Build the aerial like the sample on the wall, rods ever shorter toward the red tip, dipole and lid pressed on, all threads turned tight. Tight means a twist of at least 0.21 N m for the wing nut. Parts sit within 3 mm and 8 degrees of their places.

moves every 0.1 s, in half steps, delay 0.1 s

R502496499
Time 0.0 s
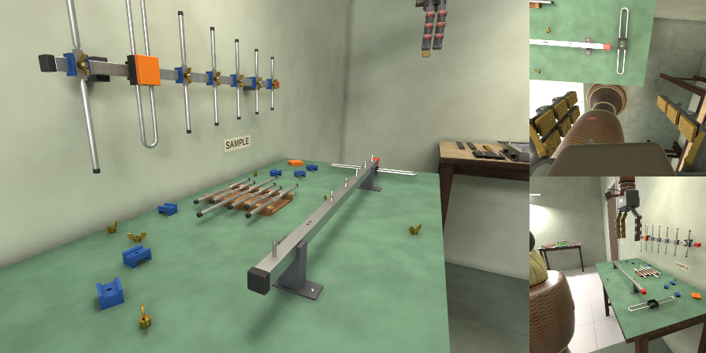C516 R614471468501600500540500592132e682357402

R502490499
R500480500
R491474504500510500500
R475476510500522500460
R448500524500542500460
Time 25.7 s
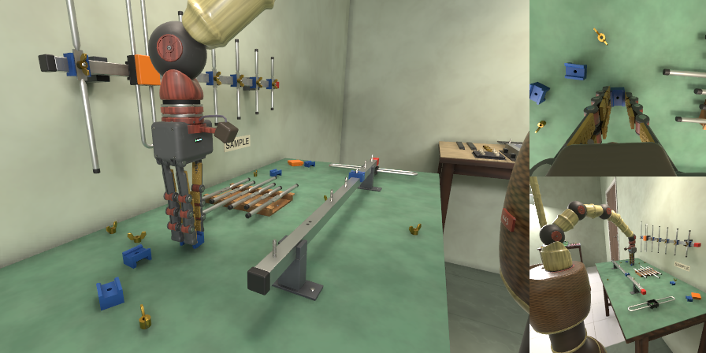C516 R466554365500600500539500592025e555428364

R528404505
R552402507500502500500
R581418513500504498500
R608440515500506498500
R623468519499508498500
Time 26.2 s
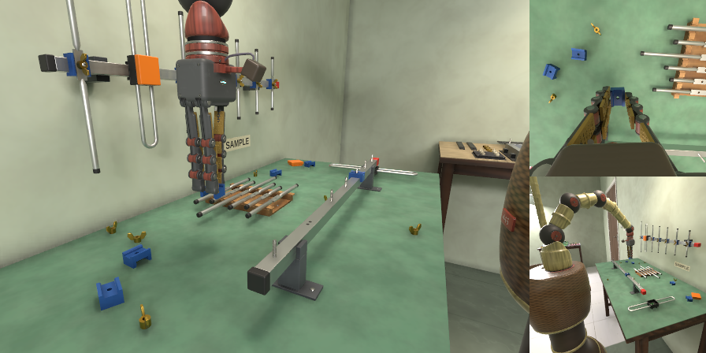C516 R479532367499600500541500591025e567407364

R629486521499508498500
R631498521501506496500
R627500518501506496500
R624500517500508498500
R613500517
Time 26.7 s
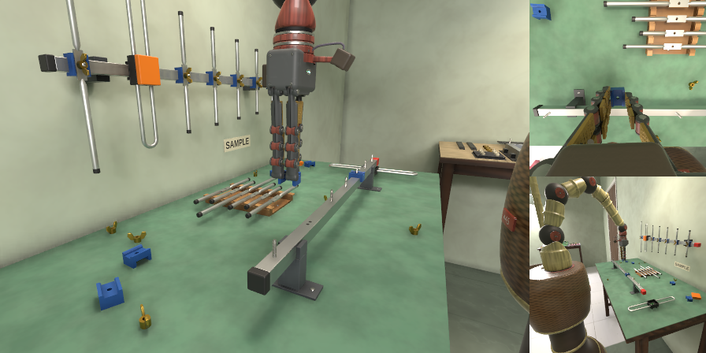C516 R512529371499600500546500589025e587388366

R587502514499504498500
R558506509499504496500
R530514506
R510516502
R504510501
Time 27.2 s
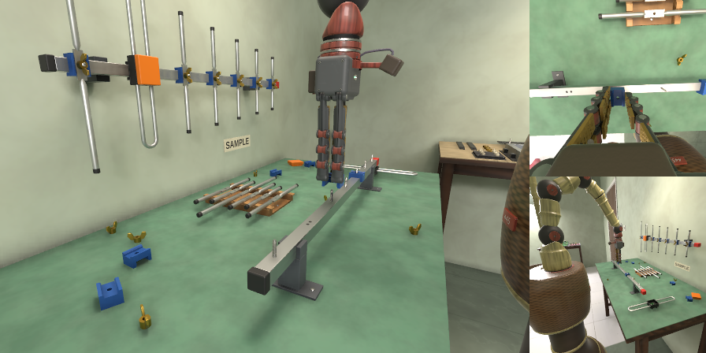C516 R528532374501600500549500587025e597383368

hold
hold
R504496501
hold
R500498500
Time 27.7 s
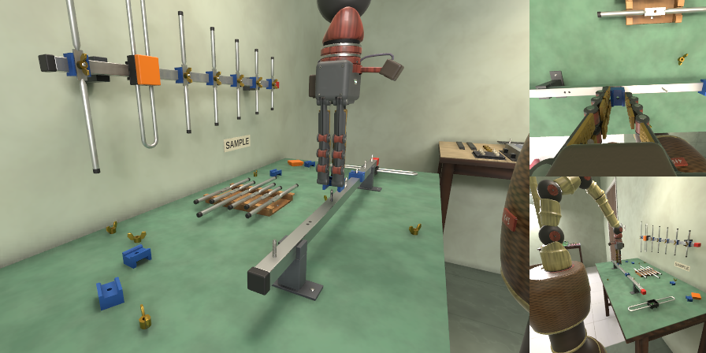C516 R528533374501600500549500587025e596383368

R500500500
R500502500
R502506500
R504508501
R504508501
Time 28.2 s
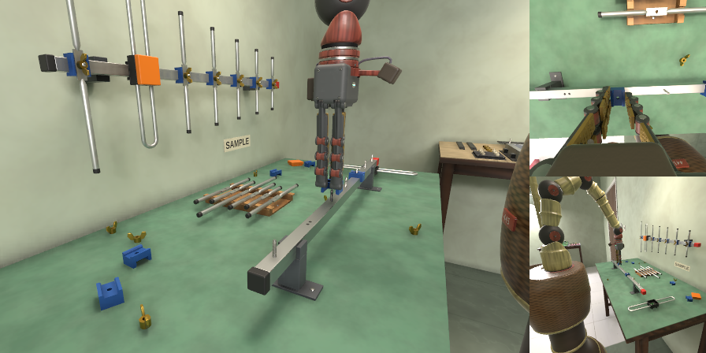C516 R528534374501600500549500587025e595384368

R504508501
R502508500
R504508501
R502506500
R502508500
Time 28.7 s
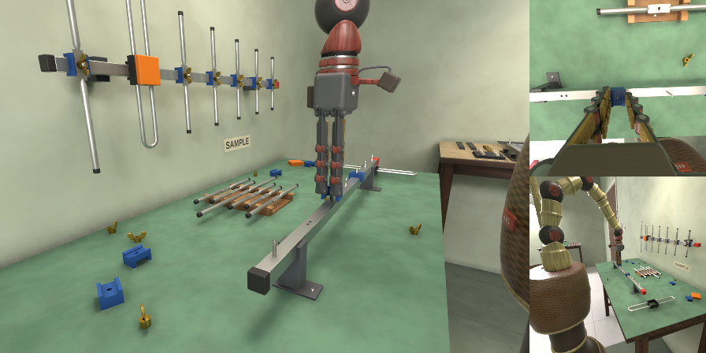C516 R528537374501600500549500587025e594386368

R502508500
R502508500
R502506500
R504504501
R504502501
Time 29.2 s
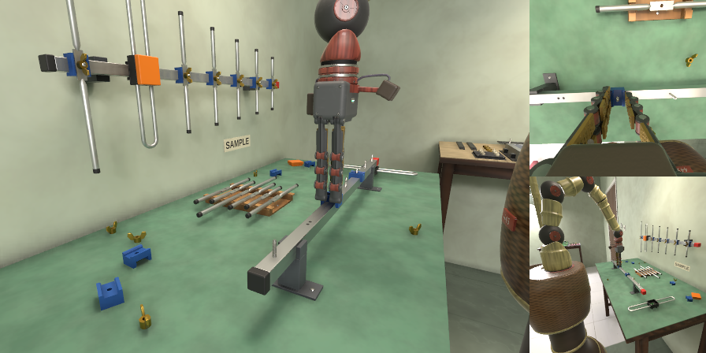C516 R528540373501600500549500587025e592388368

hold
hold
R502498500500500500510
R502498500500500500508
hold
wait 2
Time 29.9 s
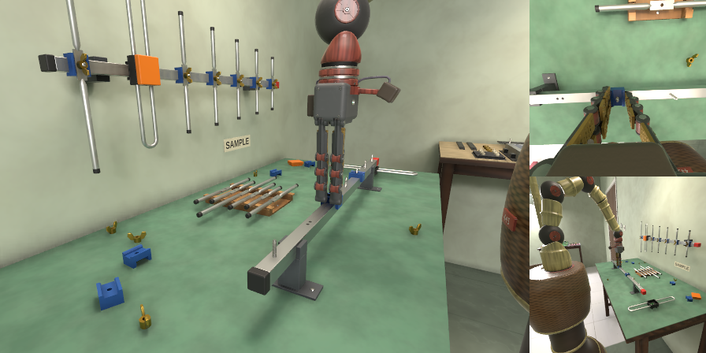C516 R528541373501600500549500587028e592388368

hold
R504494501500500502508
R504486501
R502474500
R493458496500502500500
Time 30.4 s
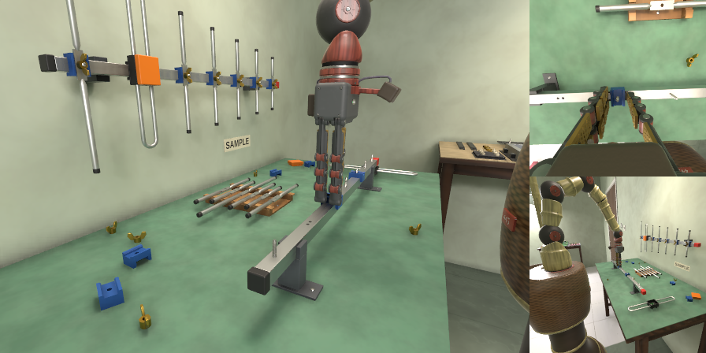C516 R528540373500600500549500587034e592387368

R480450489500504500500
R453460474500508500500
R427480461500512498500
R404494448500514498500
R393498442500516500500
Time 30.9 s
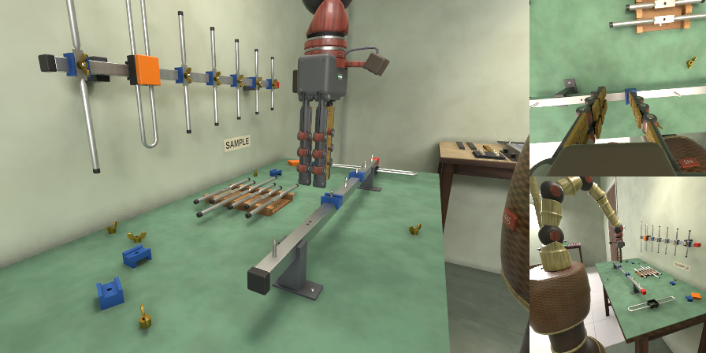C516 R518531368500600500554500584042e591386365

R392496439500518502500
R392494439499520504500
R392498439499520504500
R389506441500518502500
R387520440498518501500
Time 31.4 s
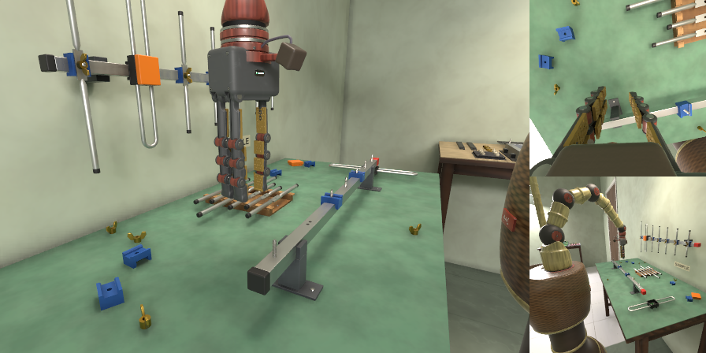C516 R488532352501600501568499574042e573400357

R389530441497518503500
R398538445499516504500
R408538449499516504500
R421542455499514504500
R431544462499512504500
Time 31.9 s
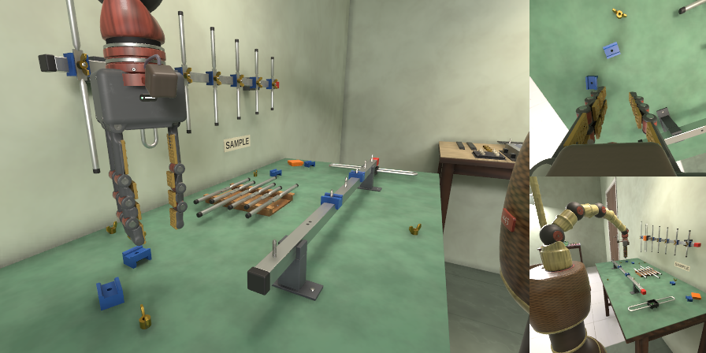C516 R460540337502600501578498562042e555427349

R453542474499508504500
R476532488
R494518499
R503506503
R505500503
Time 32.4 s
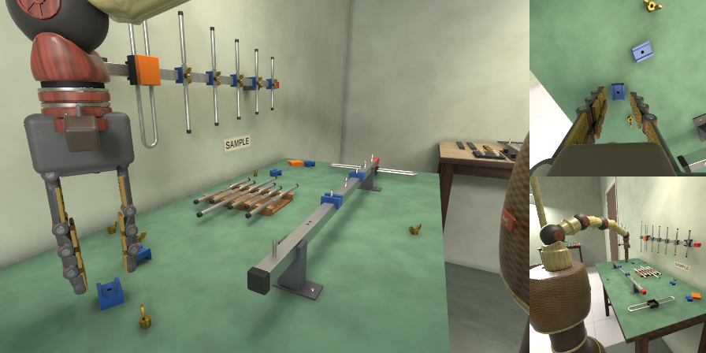C516 R448551330500600500582499557042e548448345

hold
hold
Re496548501
hold
hold
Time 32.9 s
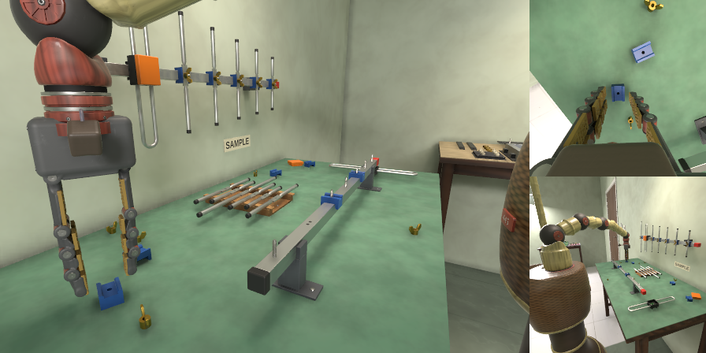C516 R448551330500600500582500557042e548449346

hold
R505500503
R505506505
R505514505
R505518503500500500479
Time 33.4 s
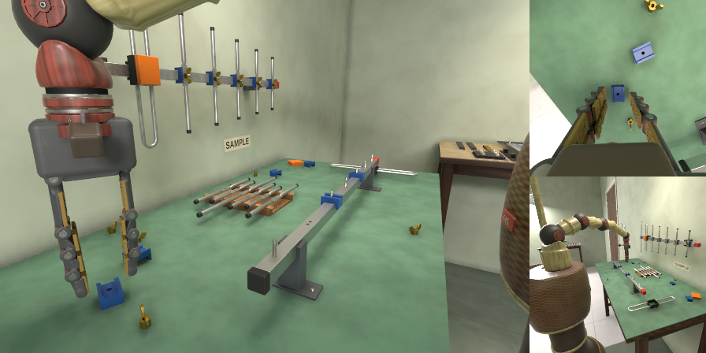C516 R448552331500600500582500557042e548450346

R506516501
R504508501
hold
hold
hold
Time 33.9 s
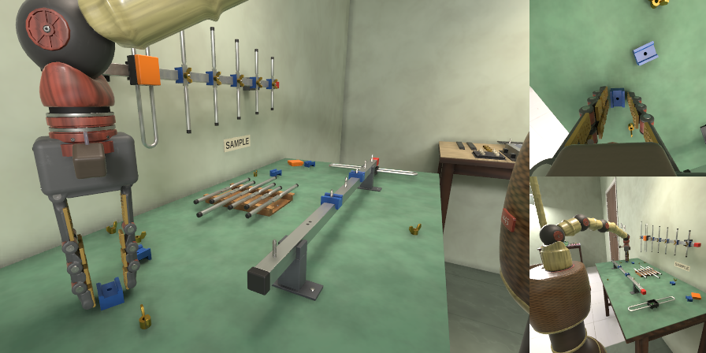C516 R448556331500600500582500557031e547453346

hold
R506488501
R506474501
R508446500
R515420500
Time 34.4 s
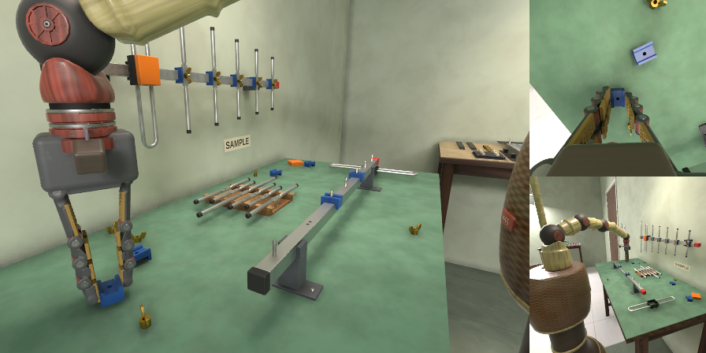C516 R448555331500600500582500557025e548451346

R532404498500494500500
R552404497500488498500
R574422494500484498500
R588446494500480498500
R601466491500476498500
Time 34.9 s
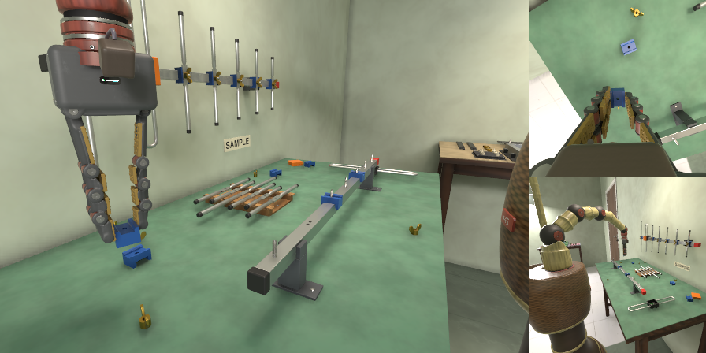C516 R457534330499600500578501563025e556425346

R616480489500472498500
R627492487500470498500
R629496490500470498500
R614496490500472498500
R588502494500480498500
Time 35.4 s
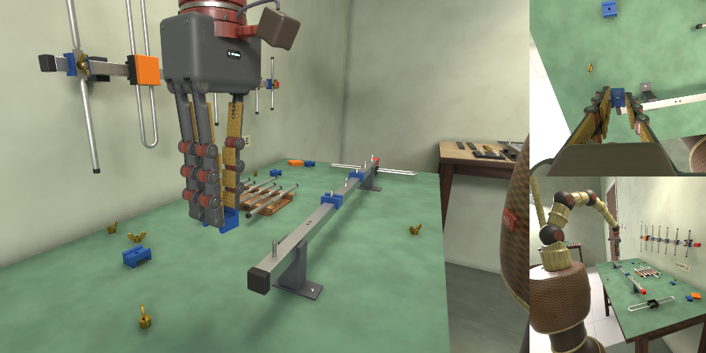C516 R488529327499600500559501580025e575401345

R557508496500486498500
R527514499
R509516498
R504510501499500498500
hold
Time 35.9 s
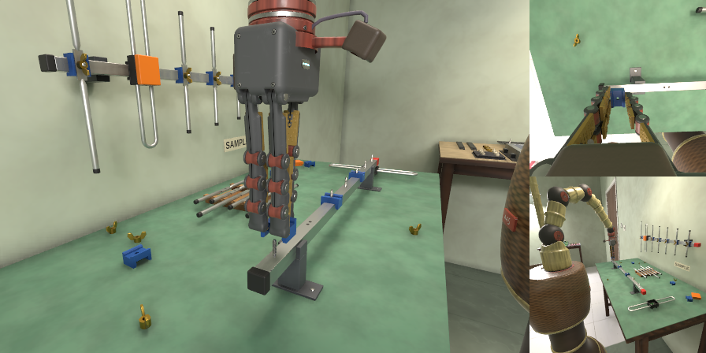C516 R501533326499600501550500587025e581397345

hold
hold
hold
hold
R500498500
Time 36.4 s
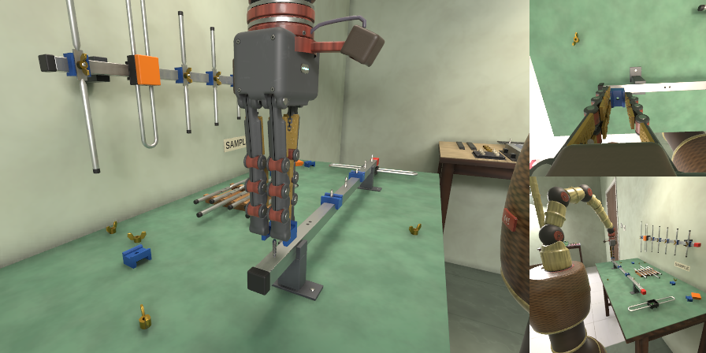C516 R501533326500600500550500587025e581397345

R498498501
R497500503
R499502504
R501506502
R502508500
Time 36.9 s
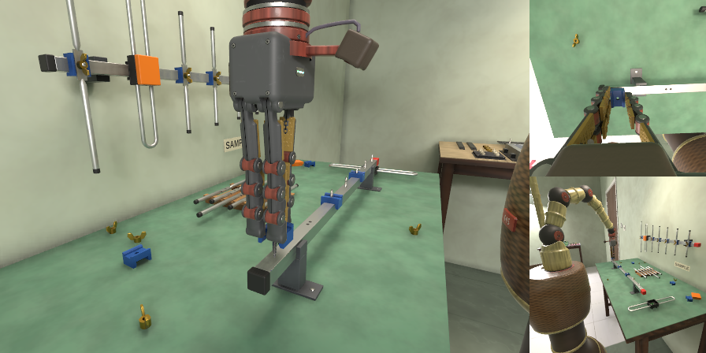C516 R500534326500600500550500587025e580398345

R502508500
R502508500
R504508501
R504508501
R504508501
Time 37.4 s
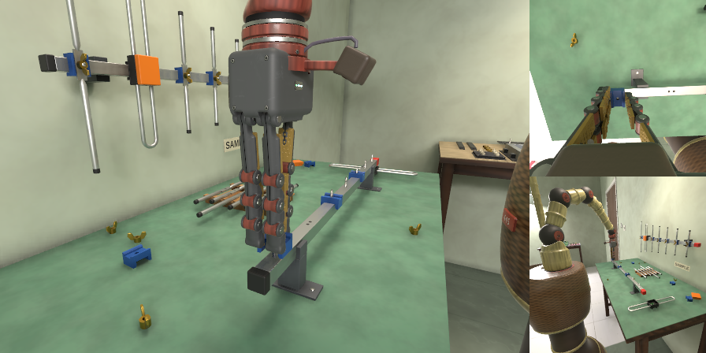C516 R500537326500600500550500587025e579399344

R504508501
R504508501
R504508501
R504506501
R504504501
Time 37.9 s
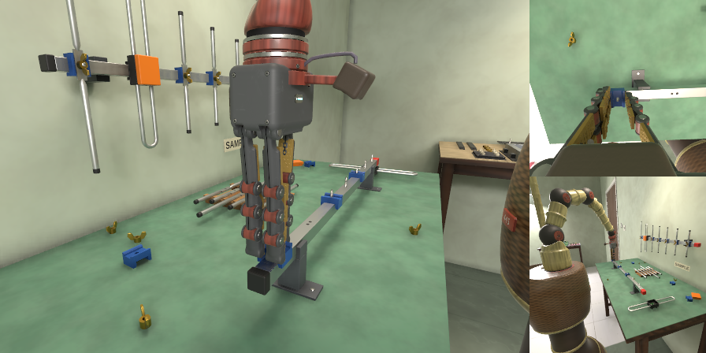C516 R500540326500600500550500587025e578401344

R504502501
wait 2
R502496500500500500510
R502496500500500500508
hold
Re489500495
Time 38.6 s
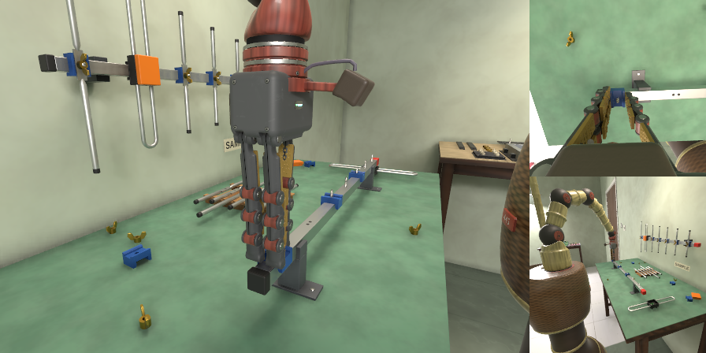C516 R500541326500600500550500587025e577402344

R504496501
hold
R502494500500500502508
R502486500
R500476502
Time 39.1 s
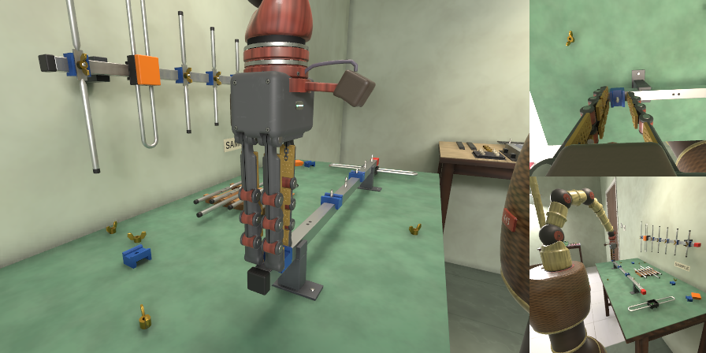C516 R500541326500600500550500587034e577401344

R488472507500512500500
R473476516500528500500
R445484531500552500500
R414490546500576500500
R393496555498594500500
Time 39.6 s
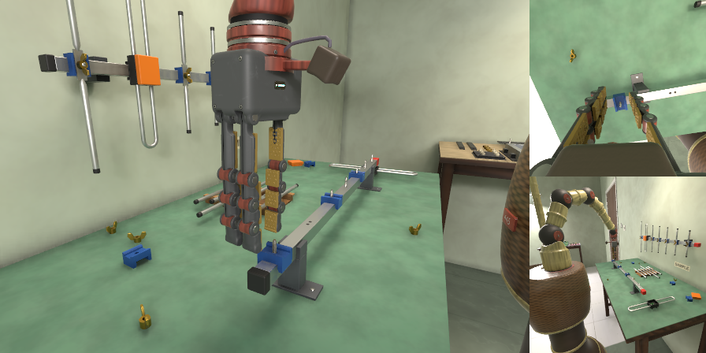C516 R493536329499600500567500574042e575401346

R386500559500604500500
R388504560500604500500
R392512557500600502500
R402526553501592504500
R412542546501582504500
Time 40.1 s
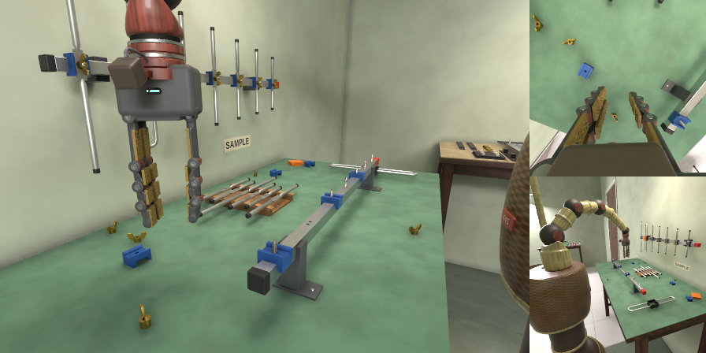C516 R463538344502600500600498493041e558421353

R433548535500564502500
R461548523500538502500
R482536512501518504500
R498518501
R504504499
